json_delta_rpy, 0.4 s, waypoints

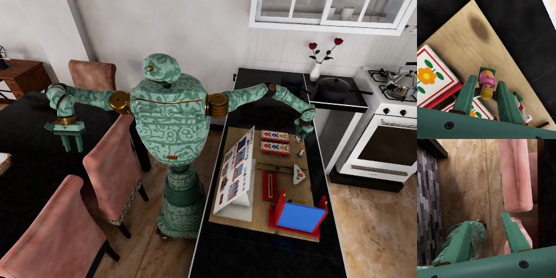R 310 -382 365, 33 0 -94, 0 -100 0, 46. L -128 765 83, 0 1 -100, 84 54 1, 31. Base. Camera 980 252 1071, -73 -5 -68, -6 100 -1

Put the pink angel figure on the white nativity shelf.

{"right": {"position": {"x": 0.2, "y": 0.3, "z": 0.1}}, "left": {"position": {"x": 75.5, "y": -15.0, "z": 79.5}, "rotation": {"roll": -10.9, "pitch": -9.7, "yaw": 7.8}, "grip": 0.13}}
